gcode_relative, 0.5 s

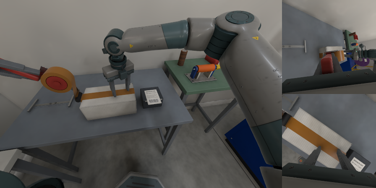R 525 163 128, 10 10 -99, 68 -73 0, 69. L 439 486 265, 48 -59 -65, 20 -64 74, 22. Base. Camera 134 12 503, 71 8 -70, 11 -99 0

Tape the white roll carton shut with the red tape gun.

T1 G91 G1 X0.0 Y0.0 Z0.0 A0.0 B0.0 C0.0 S69.2
T2 G91 G1 X0.4 Y-0.4 Z-6.8 A0.0 B0.0 C0.0 S0.5
